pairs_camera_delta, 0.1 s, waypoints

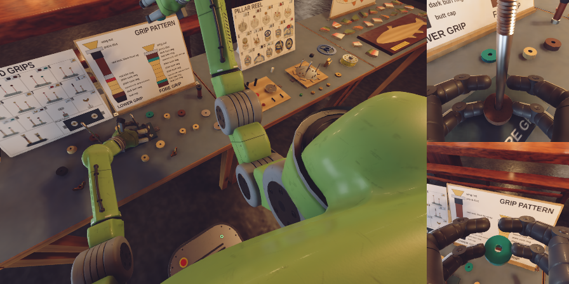R -183 -418 563, -65 -22 73, 66 -64 40, 8, tips 18 -16 128, 18 8 127, -18 24 130, -18 -23 130. L -314 -64 781, 21 -45 87, 97 20 -13, 16, tips 18 16 129, 18 -15 128, -18 -23 130, -18 24 130. Base. Camera 1462, 0 -53 -85

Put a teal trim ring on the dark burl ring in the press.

R: position x=-10 y=+27 z=+6 rotation rx=+0.2 ry=-0.2 rz=-0.1 grip=-1 thumb thumb_x=+0 thumb_y=-1 thumb_z=+1 index index_x=+0 index_y=-1 index_z=+0 middle middle_x=+0 middle_y=-9 middle_z=-3 ring ring_x=+0 ring_y=+9 ring_z=-4 | L: position x=+0 y=+1 z=+2 rotation rx=-0.2 ry=+0.3 rz=+0.8 grip=+17 thumb thumb_x=+0 thumb_y=+12 thumb_z=+4 index index_x=+0 index_y=-12 index_z=+5 middle middle_x=+0 middle_y=-5 middle_z=+3 ring ring_x=+0 ring_y=+3 ring_z=+2 | base forward=+1 left=+0 turn_left=+0.0
